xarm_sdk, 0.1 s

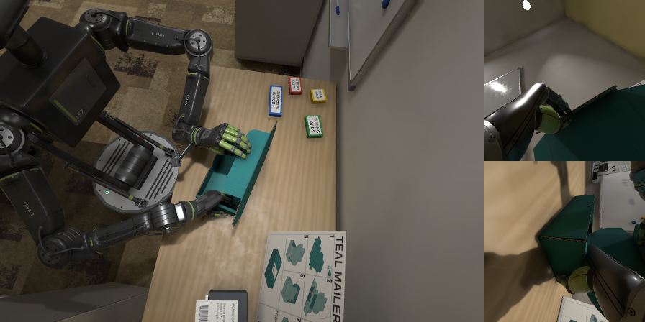R 627 -122 826, 72 -2 -69, 2 100 -1, 3, tips 17 43 123, 20 61 124, 4 61 125, -12 62 121, -28 61 109. L 624 13 1014, 99 -3 -14, -14 0 -99, 1, tips 15 -39 124, 22 -54 125, 3 -55 127, -13 -54 123, -27 -49 109. Base. Camera 708 -267 1689, -11 36 -93, 92 39 4
right.set_servo_cartesian([627.1, -122.1, 826.1, -179.3, 46.4, 179.6])
right.set_gripper_position(29)
right.move_thumb(16.8, 43.1, 122.9)
right.move_index(20.1, 61.2, 123.8)
right.move_middle(4.3, 61.4, 124.9)
right.move_ring(-12.4, 61.8, 121.4)
right.move_little(-27.6, 61.3, 109.4)
left.set_servo_cartesian([623.8, 13.2, 1014.4, -98.3, -0.4, -91.9])
left.set_gripper_position(8)
left.move_thumb(14.8, -38.6, 123.9)
left.move_index(21.6, -53.7, 125.3)
left.move_middle(3.4, -55.3, 127.1)
left.move_ring(-13.3, -54.0, 123.0)
left.move_little(-27.3, -49.4, 109.1)
base.move(0.0, 0.0, 0.0)

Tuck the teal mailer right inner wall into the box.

right.set_servo_cartesian([626.9, -123.1, 814.9, -179.4, 47.4, 179.7])
right.set_gripper_position(0)
right.move_thumb(19.8, 72.1, 106.9)
right.move_index(20.1, 48.2, 118.8)
right.move_middle(4.3, 52.4, 120.9)
right.move_ring(-11.9, 57.6, 120.1)
right.move_little(-27.2, 59.6, 109.0)
left.set_servo_cartesian([622.7, 9.6, 1025.9, -107.1, -0.3, -91.8])
left.set_gripper_position(68)
left.move_thumb(14.8, -34.6, 123.9)
left.move_index(21.6, -58.7, 125.3)
left.move_middle(4.4, -60.3, 127.1)
left.move_ring(-13.3, -59.0, 123.0)
left.move_little(-29.3, -53.4, 108.1)
base.move(0.0, -0.1, 0.0)
